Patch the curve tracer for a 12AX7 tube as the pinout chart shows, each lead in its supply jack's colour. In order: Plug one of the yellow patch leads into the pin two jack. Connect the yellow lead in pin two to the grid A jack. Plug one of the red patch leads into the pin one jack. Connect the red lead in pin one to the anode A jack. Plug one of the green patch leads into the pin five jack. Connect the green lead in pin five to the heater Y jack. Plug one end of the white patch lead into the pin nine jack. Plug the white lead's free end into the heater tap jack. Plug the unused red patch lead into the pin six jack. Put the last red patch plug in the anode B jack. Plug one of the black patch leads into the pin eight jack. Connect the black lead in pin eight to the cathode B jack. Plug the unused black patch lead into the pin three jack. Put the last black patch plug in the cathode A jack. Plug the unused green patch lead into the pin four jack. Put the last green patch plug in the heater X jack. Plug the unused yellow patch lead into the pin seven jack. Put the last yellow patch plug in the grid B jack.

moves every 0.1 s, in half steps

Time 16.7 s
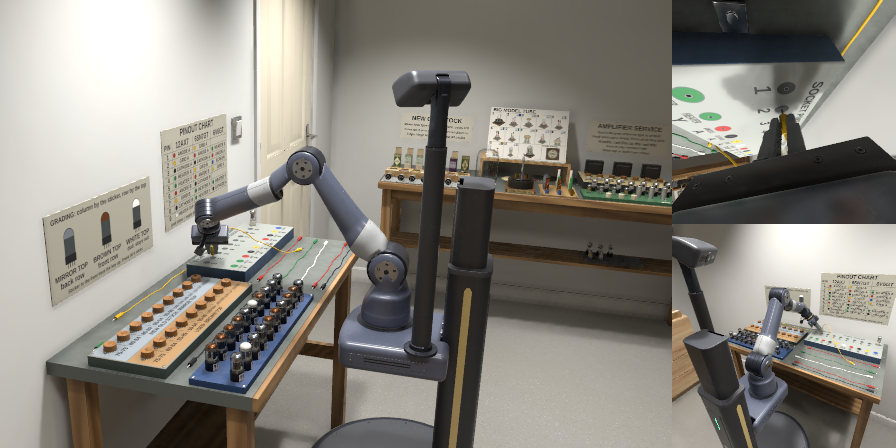C518 R406678736494575566401501490010e483593684

R502510501
R502512501
R504512501
R504516501
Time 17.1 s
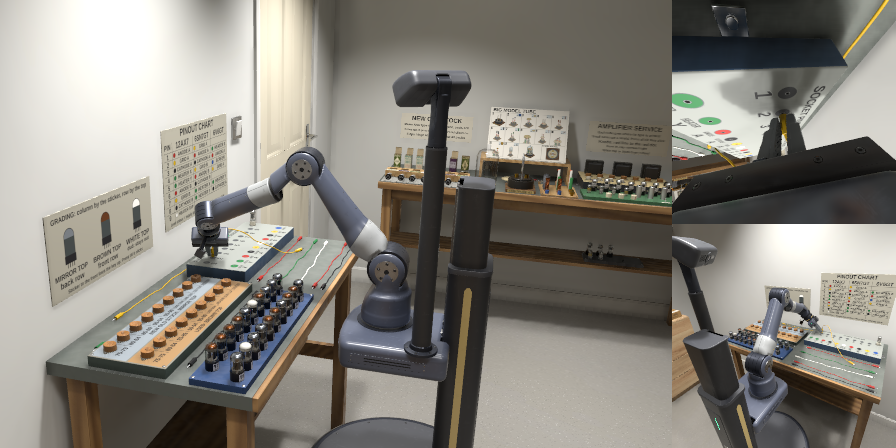C518 R406679735493575566401500490010e482594684

R504518501
R504520501
R504520501
R504526501
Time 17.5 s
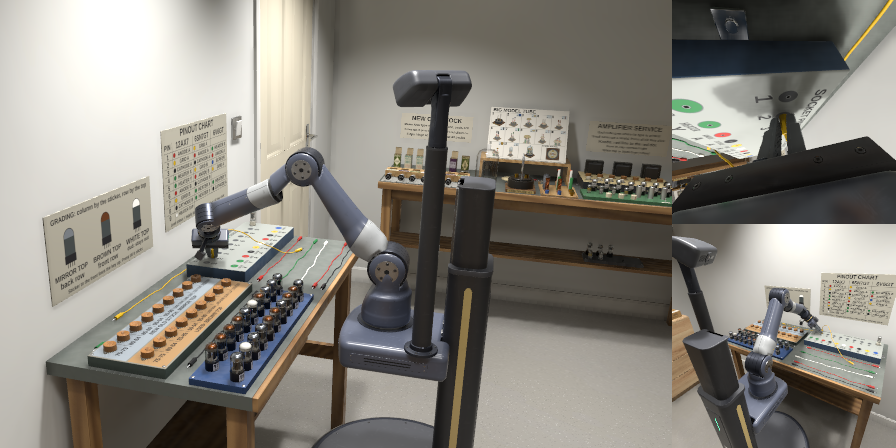C518 R406680735493574567401500490010e482594684

R504530501
R499500502500500500500
R501500503496500499500
hold
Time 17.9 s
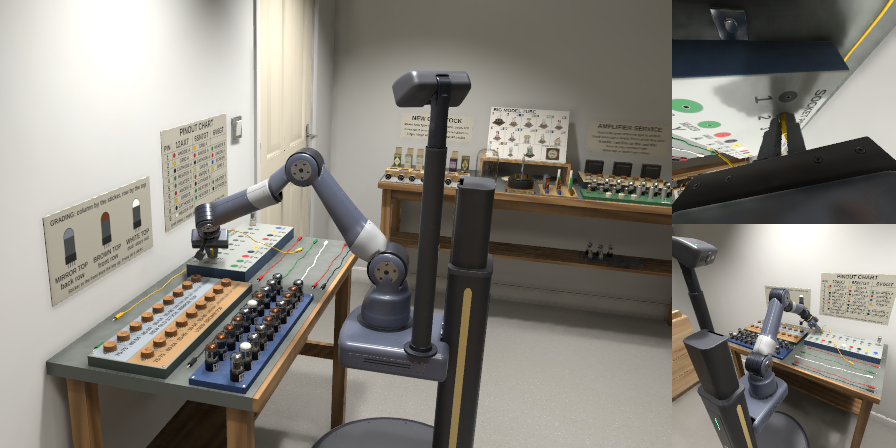C518 R406680735493574567401500490010e482594684

R501502503498500499500
hold
hold
R504502501498500499500
hold
hold
hold
R502498501500500500500
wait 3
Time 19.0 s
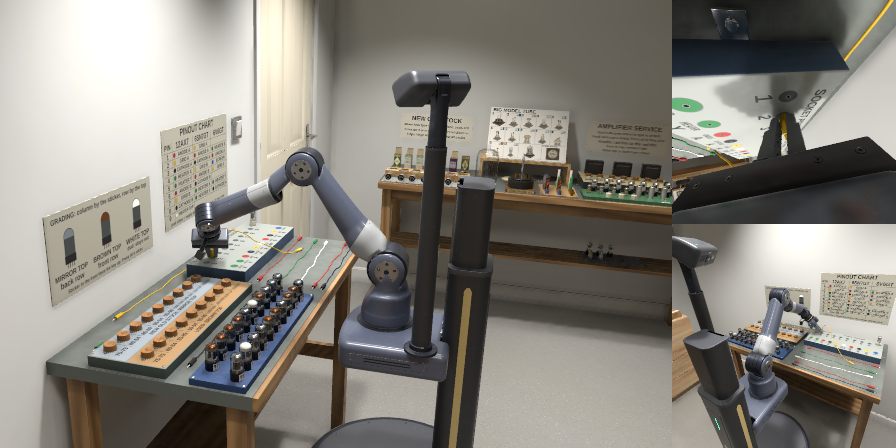C518 R406680735493574566401500489010e482594684

R502498501500500500510
R502498501500500500509
hold
hold
R504494495
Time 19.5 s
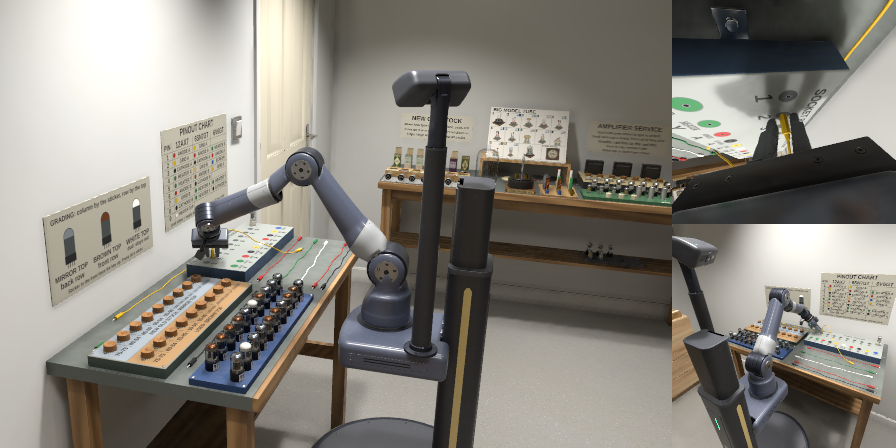C518 R406680735493574566401501489019e482594684

R505480483498500499500
R510468480497496495500
R519468493495488488500
R529474509493482481504
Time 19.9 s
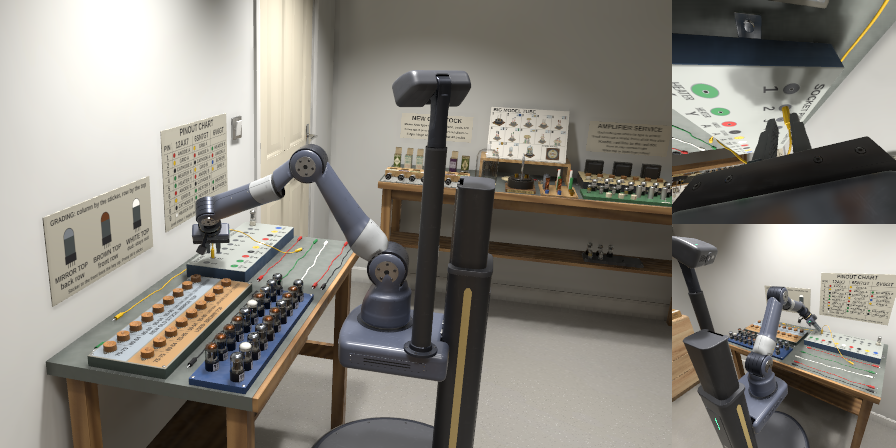C518 R408675733494576565401505485019e485591683

R534476519493478477500
R535478523493474475504
R535480528493474475500
R535480528493474475500
